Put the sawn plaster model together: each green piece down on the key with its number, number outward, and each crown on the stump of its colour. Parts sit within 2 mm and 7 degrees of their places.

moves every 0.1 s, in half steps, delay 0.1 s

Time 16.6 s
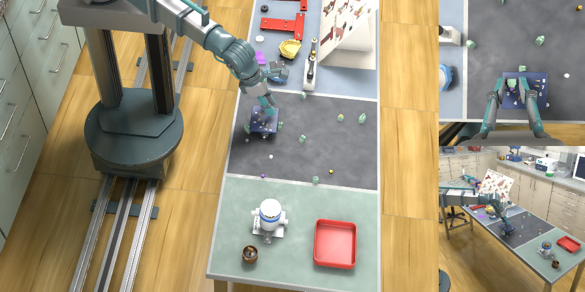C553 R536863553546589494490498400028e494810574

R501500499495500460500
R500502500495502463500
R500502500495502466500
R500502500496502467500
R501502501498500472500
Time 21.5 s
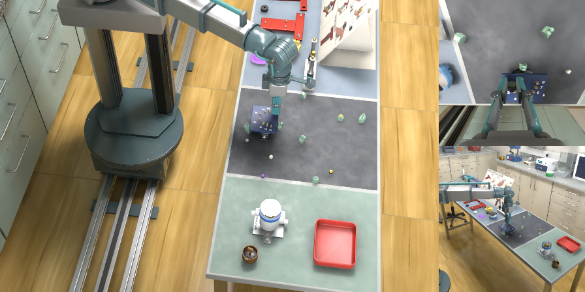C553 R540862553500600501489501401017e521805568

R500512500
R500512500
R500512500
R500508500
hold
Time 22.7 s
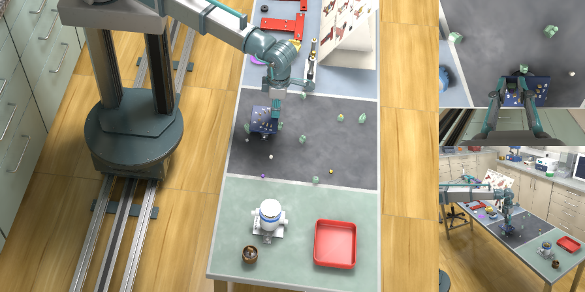C553 R540865553500600500489500401023e521808568

R503488500
R506476500503496500500
R525464500509482495500
R550462500517466489504
R576472499522450482500
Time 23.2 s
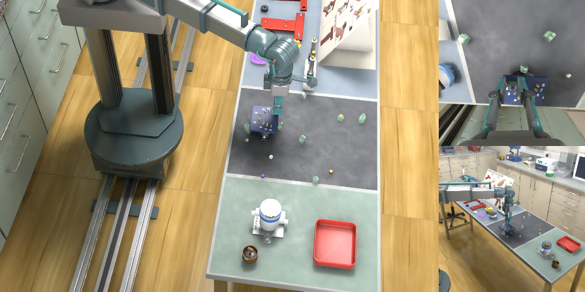C553 R543861553502600503496504400023e522805567

R592486500526440478500
R600500501527436471500
R602506499526434467500
R602508499525434462500
R602508499522436459500
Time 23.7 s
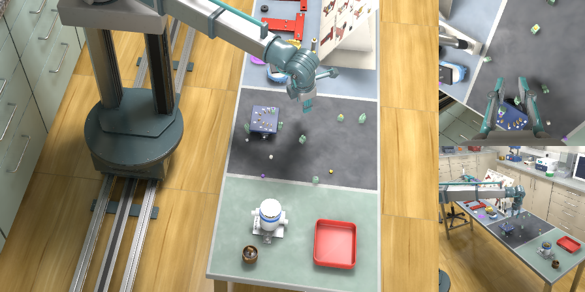C553 R564859553514595526543518411027e534804555

R602510499521438455500
R599512499519440454500
R591514499515446455500
R579518499511456459500
R555520500508470470500
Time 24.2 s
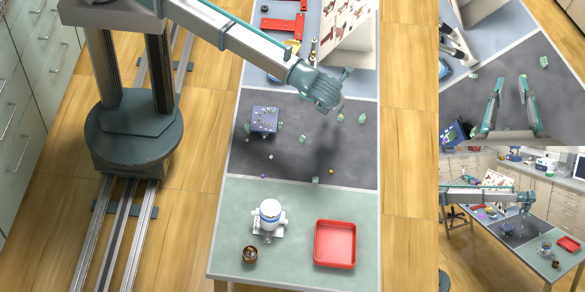C553 R587862553527582551584506446027e552814540

R531518501506484483500
hold
R503506500
R500502500
hold
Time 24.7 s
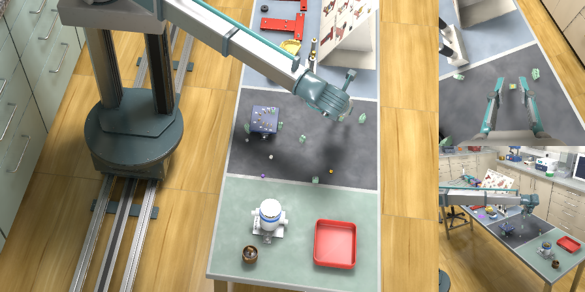C553 R591864553530578555588501452027e555818537

hold
R500506500499500499500
R500512500
R499520499
R499526499
R499530499
R500530500
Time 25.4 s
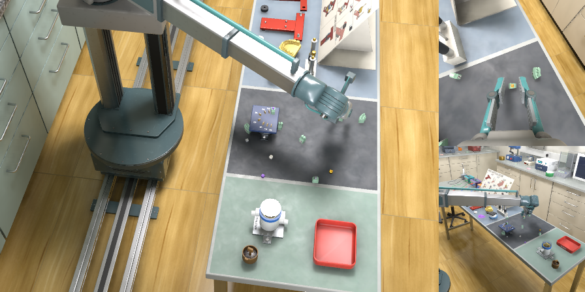C553 R591867553530578554588500452027e554821537

R501524499
R501518499
hold
hold
hold
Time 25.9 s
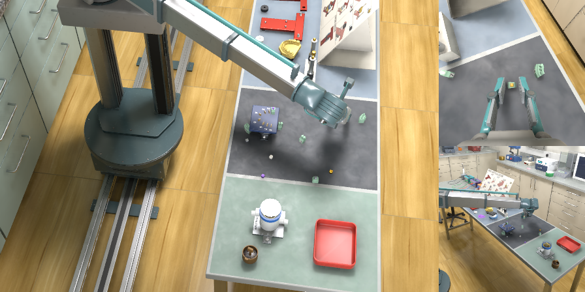C553 R591872552530578554588500452027e554825537

R499500501500500500489
hold
hold
hold
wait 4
R500490500
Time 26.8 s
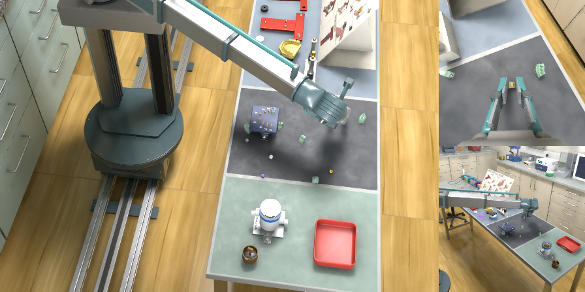C553 R591872552530578554588500452017e554825537

R497478500499502501500
R480458500497510503500
R459446501496520504500
R432444502494534506500
R412452501493544507500
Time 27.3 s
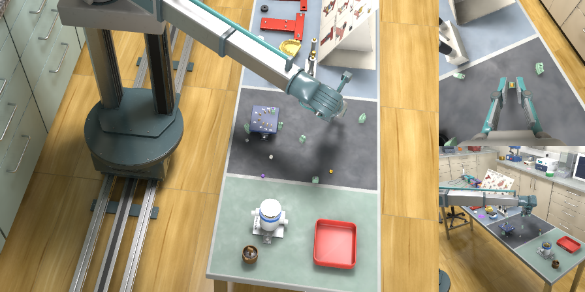C553 R586865552533580550584500445017e550819539

R398464501493552507500
R392470501493556504500
R391474502496556501500
R391474502499556499500
R391474499500556497500
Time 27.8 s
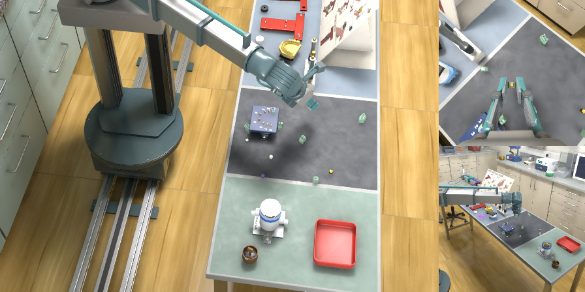C553 R564857553547583531555500417017e522810551

R391474502500556494500
R392480501502556493500
R400492502503552492500
R419516500503542492500
R442536500502528493500
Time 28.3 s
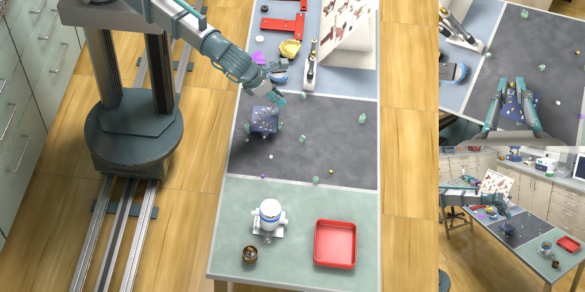C553 R540853553559580509516499401017e492807565

R469540499501516496500
R486532500
R497518500
hold
hold
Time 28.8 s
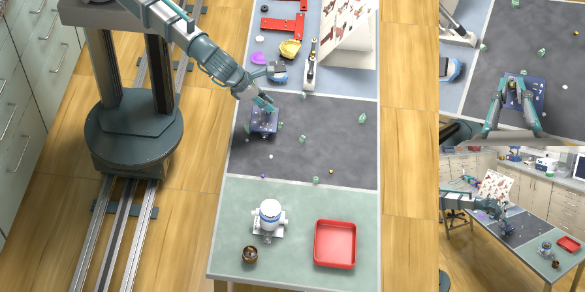C553 R534860553562578504506500400017e483814569

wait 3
R501502501500498500500
R501504501499494499500
R501506501
R500506500
R500508500
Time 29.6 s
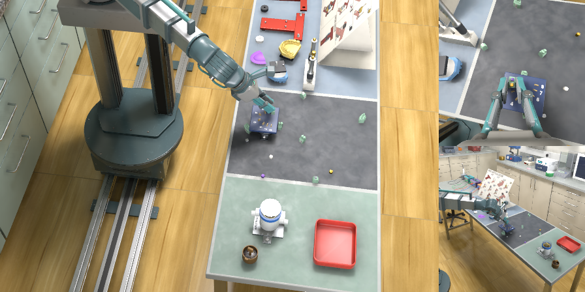C553 R535861553562578505509499400017e483814569

R500510500
R500512500
R500510500
R500510500
R503508500
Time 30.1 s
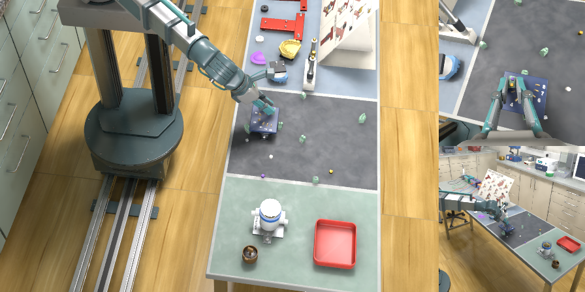C553 R535863553562578505509499400017e483816569

hold
hold
hold
R500504500501500501506
hold
hold
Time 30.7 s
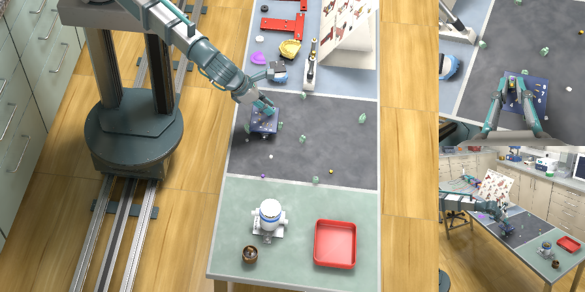C553 R535863553562578505509500400020e483817569

hold
R500500500
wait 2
R500488500
R503476500497496500500
R510458493486482505500
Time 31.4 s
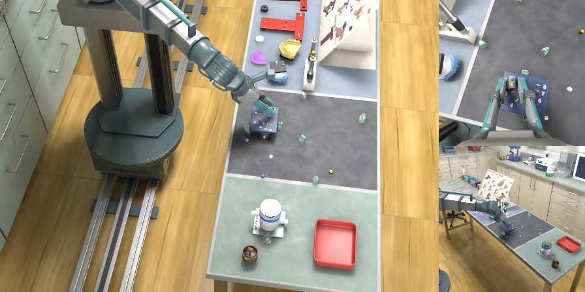C553 R535863553562578506509500400023e483817569

R519450485473464509504
R530460477460446516500
R536476471453432520500
R539494468450422523500
R540504467453416523500
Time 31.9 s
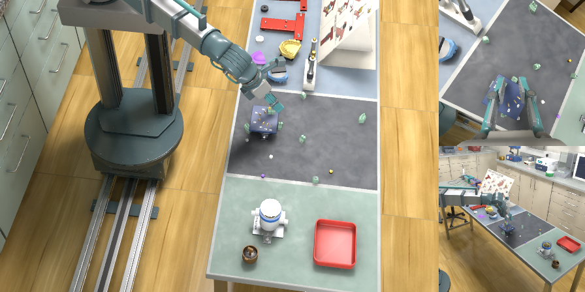C553 R540855549551586505544478413027e492807565

R540512467456414523500
R540514467460414525500
R539516468463412525500
R539516468466410525500
R539518468471408525500
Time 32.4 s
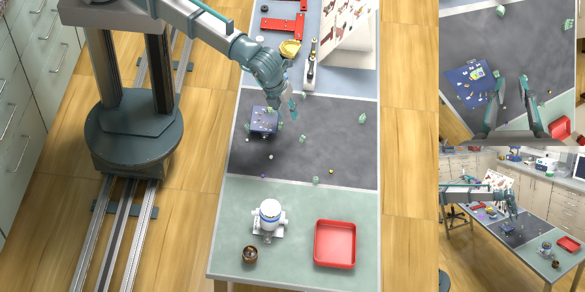C553 R549857542532595503590471469027e511804558

R540518467475406526500
R540518467478406526500
R539520468484408527500
R536522471488412525500
R533524474491420522500
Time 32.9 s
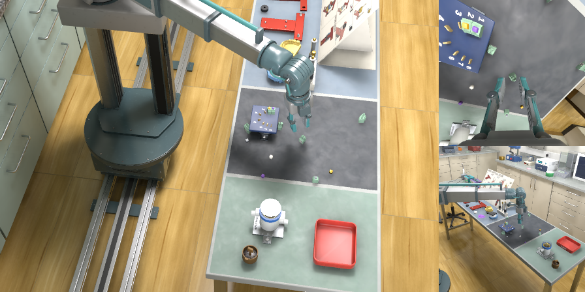C553 R558862535510599501591490540027e531805551

R524522479494442517500
R514520489497464511500
hold
R501506499
hold
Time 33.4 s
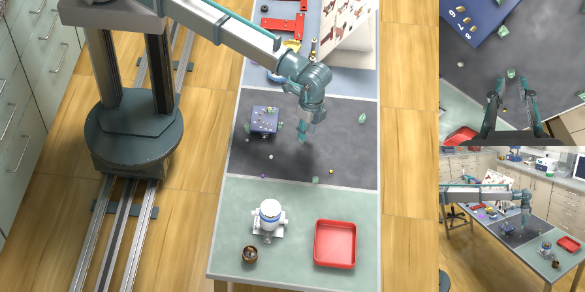C553 R562866531500600500572500569027e543808547

hold
R500506500
R497516500
R497526500
R499532499501498499500
R500530500
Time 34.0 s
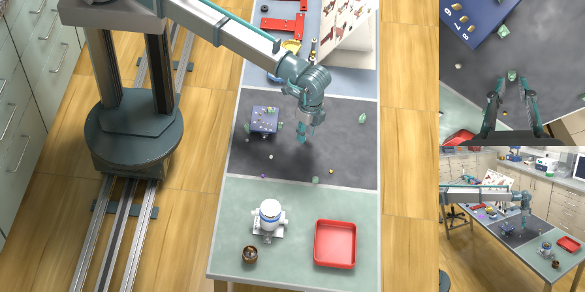C553 R561869531500600500572500569027e542811547

R500524500
hold
hold
hold
R500500500500500500489
hold
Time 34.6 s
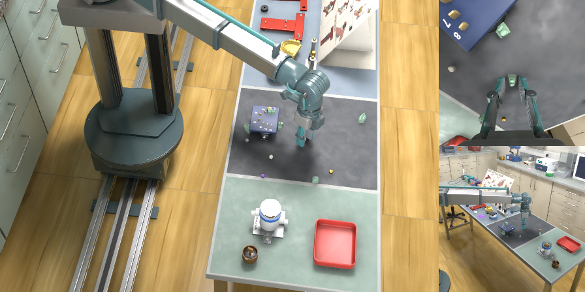C553 R561873531500600500572499570027e542815546

hold
hold
R500500500500500500497
hold
hold
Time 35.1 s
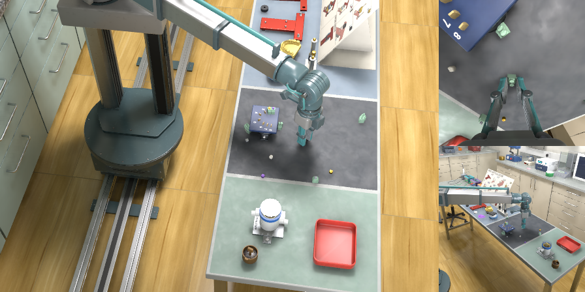C553 R561873531500600500572499570017e542815546

R500490500500502500496
R497476503500506500508
R487458510500526500500
R474446519500550500500
R460448528500576500500
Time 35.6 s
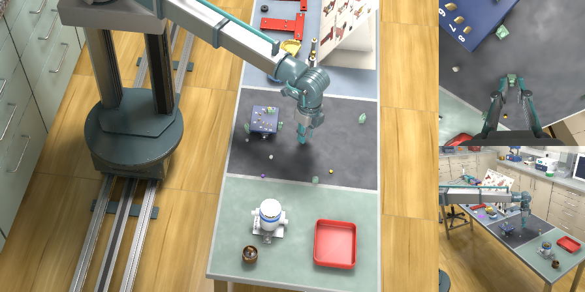C553 R560868532500600500578499563017e540809548

R451454533500592500500
R446462536500602500500
R444470537500606500500
R444472537501606501500
R443476538501606501500
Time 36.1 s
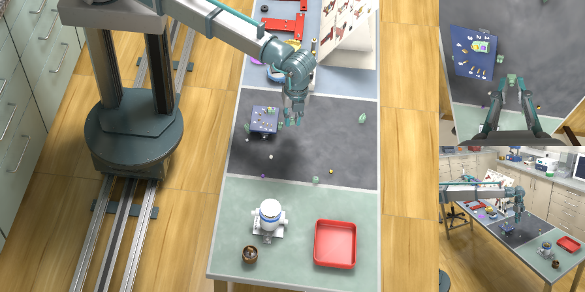C553 R550859539501600500600499504017e531803555

R443476538501608501500
R443480538500608500500
R444486537500606500500
R446494536500604500500
R454514530501590501500
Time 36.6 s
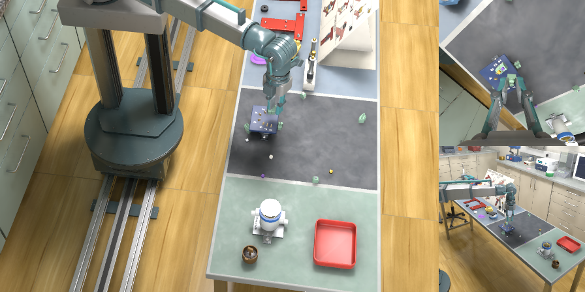C553 R538854547500600500571500429017e518799563

R463530525501572501500
R477536514499544501500
R490530507
R497518503500506500500
R500508500
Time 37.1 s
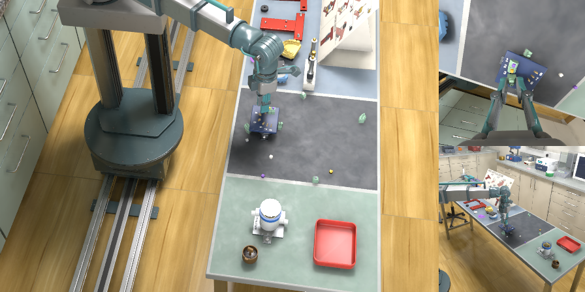C553 R530859552500600500529500404017e511803568

hold
hold
hold
R501502501
R503502500
R503504500
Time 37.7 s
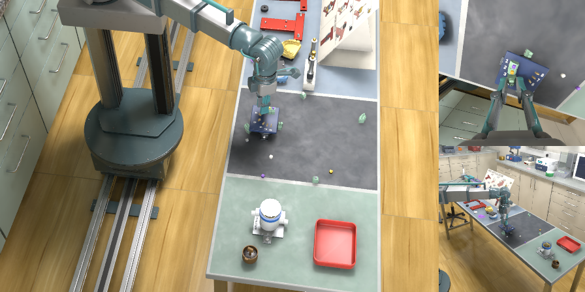C553 R531861552500600500529500404017e512804568

R503504500
R501508501
R500510500
R500512500
R500512500
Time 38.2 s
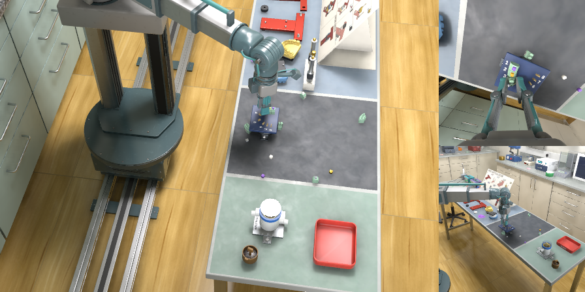C553 R531862552500600500529500404017e512805568

R500510500
R500508500
R500506500
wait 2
R500506500500500500510
R500506500500500500506
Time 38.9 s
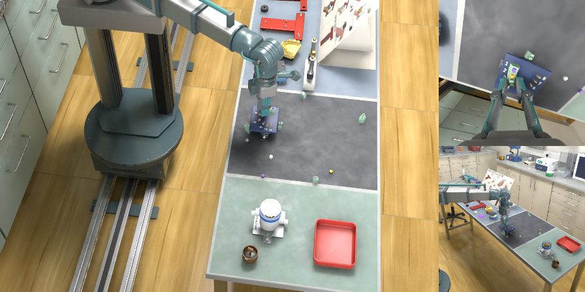C553 R531863552500600500529500404017e512806568

hold
hold
hold
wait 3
R500488500
R503474500500500500506
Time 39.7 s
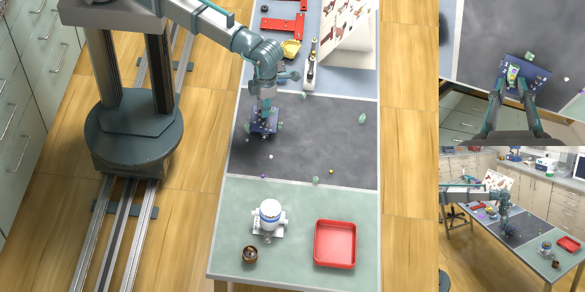C553 R531864552500600500529500404023e512807568

R518454499500494500500
R541442499500488500500
R579454499500478500500
R612476501500470500500
R634500498500464500500
